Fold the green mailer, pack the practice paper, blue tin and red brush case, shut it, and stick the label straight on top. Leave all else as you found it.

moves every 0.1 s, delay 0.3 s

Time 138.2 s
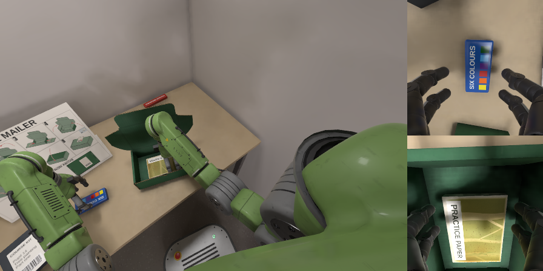C554 R464665336499600501534501406114t518434647i518565647m482565647r482435647e519619284 L386659289501600500447500585076t518546646i518454647m482454647r482546647e438616235

R554489494 L502516499t500497500i500504500m500504500r500496500
R557494497499499499500t500504500i500497500m500497500r500502500e528499482 L502506499t500490500i500514499m500514499r500486499
R557498506499498499500t500505500i500495500m500495500r500504500e521503488 L501502499t500496495i500504495m500504495r500496495
R553500517499497499500t500507500i500493500m500493500r500507500e515503497 L500503499t500498500i500503500m500503500r500496500
R551501525499497499500t500510500i500489500m500489500r500511500e510500504 L500504500t500494498i500510498m500509498r500490498e500501500
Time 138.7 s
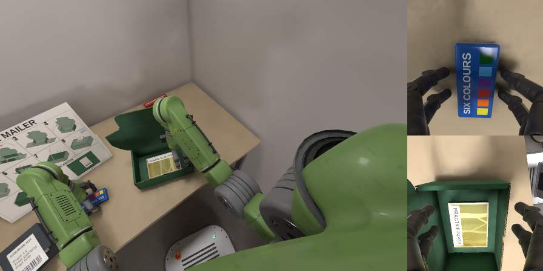C554 R478648335499600501534501406114t518435647i518565647m482565647r482435647e528610279 L386674290501600500447500585072t518543645i518456646m482456646r482544646e439623235

R548501530500497498500i500493500m500489500r500511500e507499511 L500503500t500488497i500516496m500516496r500484496e501498500
R544502535500496498500t500507500i500491500m500488500r500511500e504499517 Lt500482494i500526492m500526492r500475492
R537502540500496499500t500505500i500495500m500495500r500510500e501499527 Lt500483494i500526491m500526491r500473491e501500499
R519502546t500505500i500495500m500495500r500504500e496498537 Li500524493r500474492e501499499
R501502551t500506500i500495500m500496500r500504500e491494545 Le501498499
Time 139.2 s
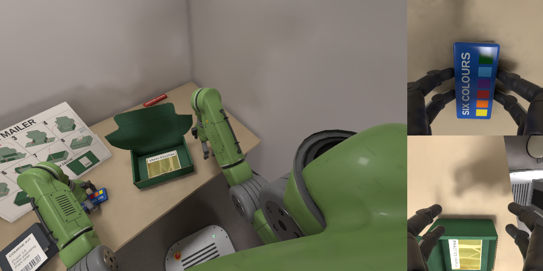C554 R505647344499600500538500408092t518446647i518554647m482554647r482446647e535611279 L385674290500600500446500584053t518534644i518466644m482466644r482534644e438623235

R489502554t500501500i500495500
R485502551t500501500i500496500
R489500532t500502500
R496499511t500502500i500495500m500495500r500505500
Rt500508500i500486499m500486499r500514499
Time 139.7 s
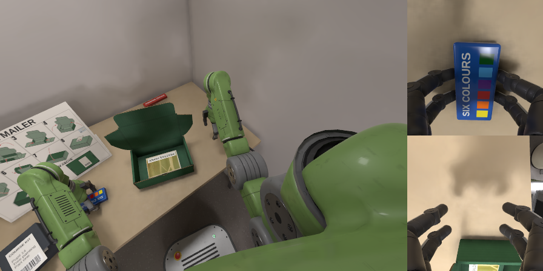C554 R512649369500600498542498409077t518453647i518547647m482545647r482455647e532608299 L385674290500600500446500584051t518534642i518467643m482467643r482533643e439622235

R500499498t500501500i500497500m500498500r500502500
Ri500504500m500504500r500496500 L501499499
L502484500500501500500
Ri500505500 L507468502
L521464508500502501500
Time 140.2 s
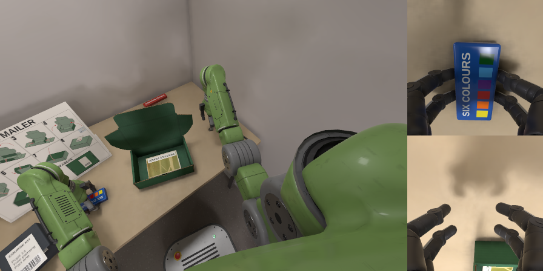C554 R509649377500600499542499409062t518458647i518536646m482536646r482464647e530607306 L385674290500600500447500584050t518534642i518468643m482467643r482533643e439622235

L537472515500503500500
L548479520500504500500
L551484521500504500500
L551486522500505499500
L551486522500505499500
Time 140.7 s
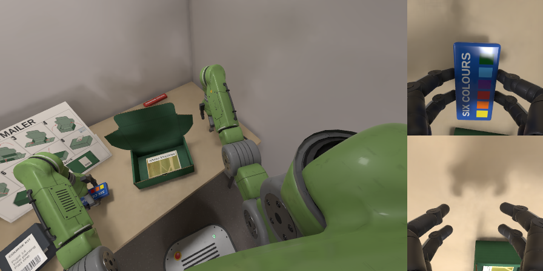C554 R509649377500600500542500409072t518456647i518544646m482544647r482456647e530607306 L394662293500600500449499586050t518534642i518467643m482467643r482533643e442617234

L551487522500504499500
L551487522500504499500
L551488525500504499500
L549491529500505499500
L545495533501504499500
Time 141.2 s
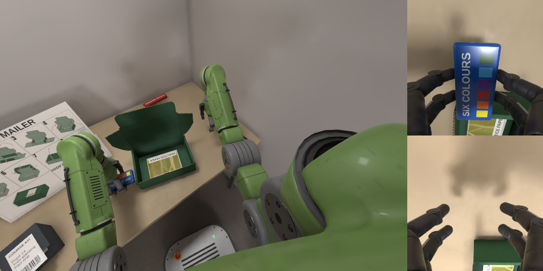C554 R509649377500600500542500409072t518456647i518544646m482544647r482456647e530607306 L420655305499600500456500590050t518534642i518467643m482467643r482533643e447614236

L543498536501504499500
L541499539501504499500e509494535
Re500498501 L538499537501503499500e510494535
L523499523
L509499508
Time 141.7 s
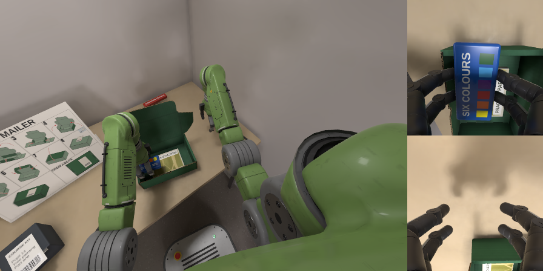C554 R509649377500600500542500409072t518456647i518544646m482544647r482456647e530607306 L444652321499600499463500593050t518534642i518467643m482467643r482533643e451612248

hold
hold
hold
hold
L499500500
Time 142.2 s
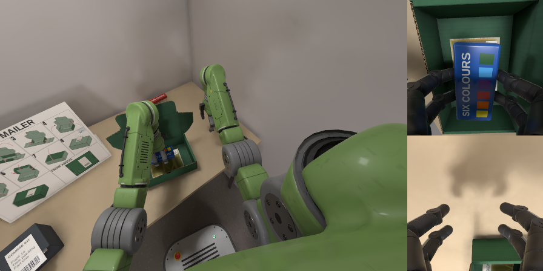C554 R509649377500600500542500409072t518456647i518544646m482544647r482456647e530607305 L455652332500600500465500594050t518534642i518467643m482467643r482533643e454610257

hold
L498499499
hold
hold
hold
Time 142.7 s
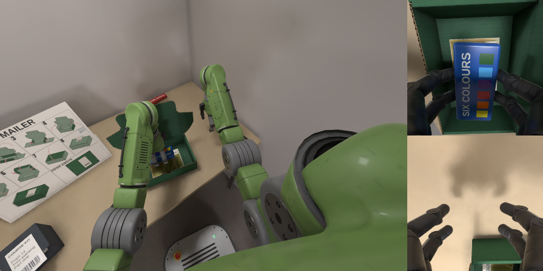C554 R509649377500600500542500409072t518456647i518544646m482544647r482456647e530607305 L454652332500600500465500594050t518534642i518467643m482467643r482533643e454611257

L506512502500497500500
L511525505500493500500
L509533503500494500500
L504532501
L501527498
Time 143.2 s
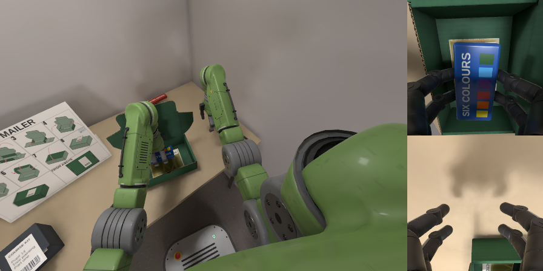C554 R509649377500600500542500409072t518456647i518544646m482544647r482456647e530607306 L455654333500600500464500593050t518534642i518467643m482467643r482533643e454612258

L499518498t500488497i500518495m500519495r500481495
L499509498t500496499i500506499m500507499r500493499
Lt500500501i500500501m500500501r500500501
L500500499t500501503i500499503m500499503r500501503
Lt500501503i500499504m500499504r500501504
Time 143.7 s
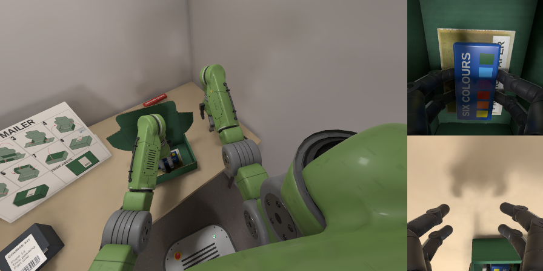C554 R509649377500600500542500409072t518456647i518544646m482544647r482456647e530607305 L457669334500600500459500591051t518534642i518467643m482467643r482533643e455620258

Lt500502502i500498503m500498503r500501503
Lt500503501i500497502m500497502r500502502
Lr500503501
Lt500501500i500496501m500496501r500503501
Li500496502r500503501
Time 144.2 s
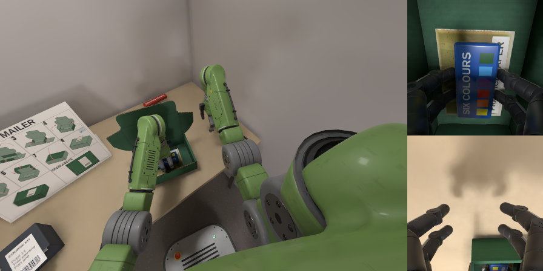C554 R509649377500600500542500409072t518456647i518544646m482544647r482456647e530607306 L457669334500600500459500591055t518536645i518466646m482465646r482536646e454620258

Lr500503501
Li500496501m500496501r500503501
Lm500497501
Li500495501
Li500495501r500503500
Li500495501
Li500495501r500503500
Li500494501
hold
hold
Lr500501500
hold
hold
Li500493500m500499500r500500501
Lr500499500
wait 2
Li500497501
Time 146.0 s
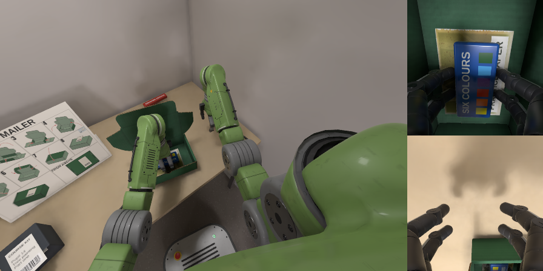C554 R509649377500600500542500409072t518456647i518544646m482544647r482456647e530607306 L457668334500600500459500591059t518538646i518464647m482462647r482539647e454620258

Li500498501
Lr500498500
Li500499501
hold
Li500500501m500500501r500497500
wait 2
Li500501500
Lm500499500
hold
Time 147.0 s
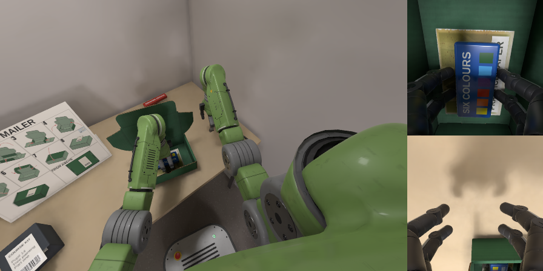C554 R509649377500600500542500409072t518456647i518544646m482544647r482456647e530607306 L457668334500600500459500591061t518538646i518461647m482463648r482537647e454620259

Li500501500
Li500502500
hold
hold
Li500503500r500500499
Lm500499500
hold
Lr500501500
Li500503500
Lr500501501
Li500504501
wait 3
L500483499
L499462497t500499500i500505500m500501500r500499500
L498451491t500501500i500499499m500499500r500501500
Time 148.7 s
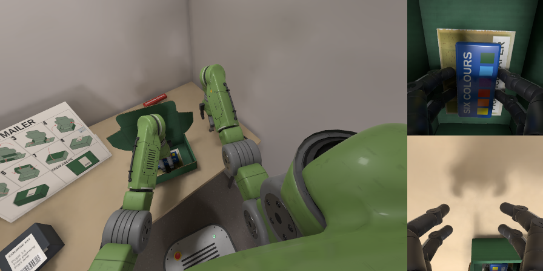C554 R509649377500600500542500409072t518456647i518544646m482544647r482456647e530607306 L457668334500600500459500591060t518538646i518462647m482463647r482537647e454620259

L496457481t500504500i500492499m500495499r500505499
Re500501501 L493472467i500491498m500495498r500505498e497480473
L490487454t500501496i500495496m500497496r500503496
L488495448t500499500i500501500m500502500r500498500e496502456
L488498447t500491499i500512499m500512499r500488499e497509457
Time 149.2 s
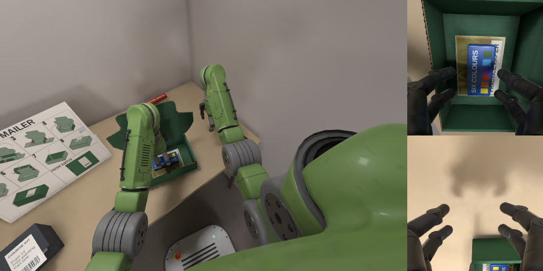C554 R509649377500600499542500409072t518456647i518544646m482544647r482456647e530607305 L456650329500600501459499591063t518540646i518462647m482460647r482540647e454612256

L488497448499499500500t500498496i500503494m500503494r500497494
L488497448t500499493
L488497448t500501493i500497493m500497493r500503493
L490498451t500499495i500500493m500501493r500500493
L494498468t500498497m500502495r500498495
